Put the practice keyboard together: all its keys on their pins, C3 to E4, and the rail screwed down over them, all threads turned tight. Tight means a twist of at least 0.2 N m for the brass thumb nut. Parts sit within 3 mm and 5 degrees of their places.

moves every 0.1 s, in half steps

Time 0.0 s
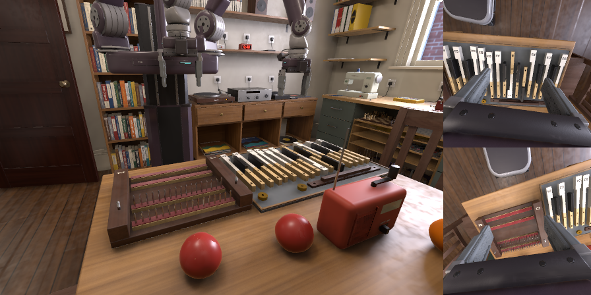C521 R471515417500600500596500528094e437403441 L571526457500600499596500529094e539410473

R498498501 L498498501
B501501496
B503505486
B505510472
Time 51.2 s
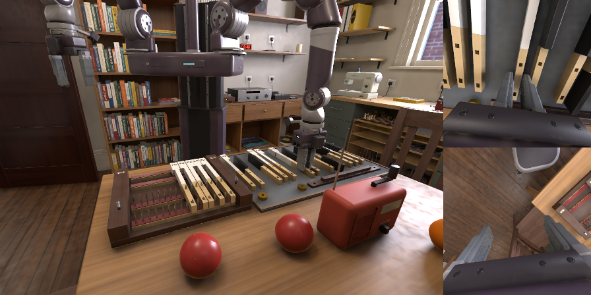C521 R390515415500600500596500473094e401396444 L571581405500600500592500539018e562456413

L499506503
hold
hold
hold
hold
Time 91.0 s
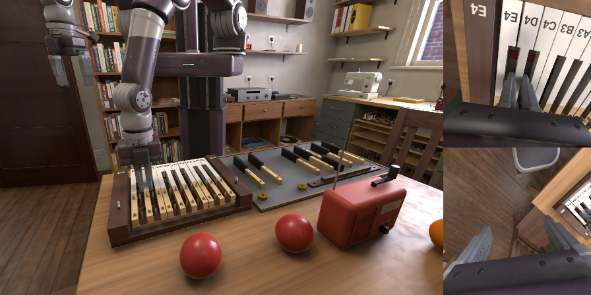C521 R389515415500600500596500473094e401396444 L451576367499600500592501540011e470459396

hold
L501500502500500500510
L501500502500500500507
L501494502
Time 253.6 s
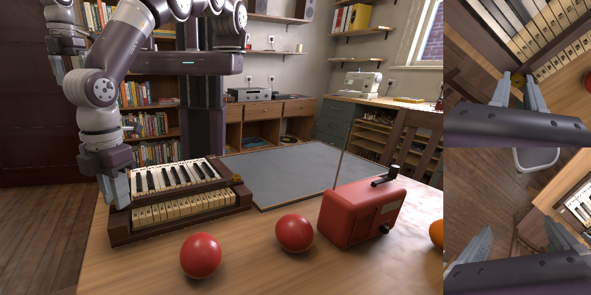C521 R389515415500600500596500473094e401396445 L445568341500600500587500451026e471466387

L502498504500506500495
hold
hold
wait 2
L502498504500498500510
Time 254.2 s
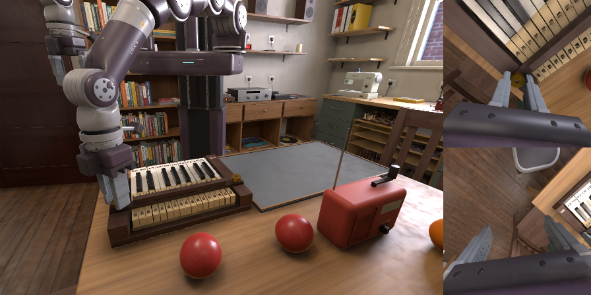C521 R389515415500600500596500473094e401396445 L445568341500600500586500450026e471466387

hold
L501482502
L500452500
L501426506500498500500
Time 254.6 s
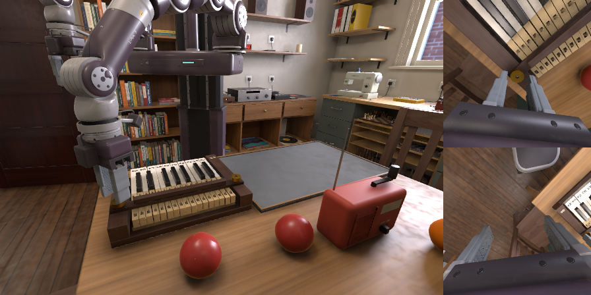C521 R389515415500600500596500473094e401396445 L445562341500600500587500450036e471462387

Re500502500 L505414518500492500495e498406505
L506412537500480500500
L510420562500468500497
L513428581502458499500
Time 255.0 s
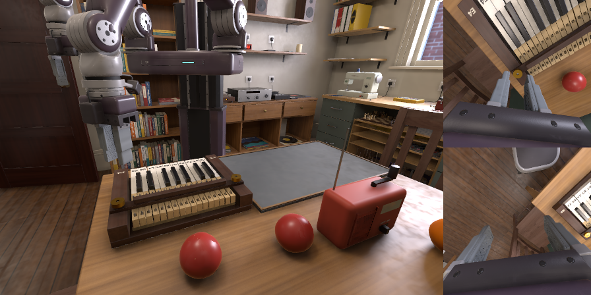C521 R389515415500600500596500473094e401396445 L447545350500600499594500466028e471440391

L515434589502452499500
L514436592502450499500
L515438594502450499500
L515438594502450499500
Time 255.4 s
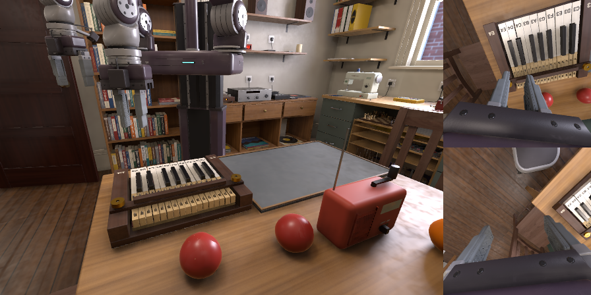C521 R389515415500600500596500473094e401396445 L450532370500600499600500502028e472420402

L517438593503450501500
L515440589503452501500
L515446585502456499500
L511460564502466499500
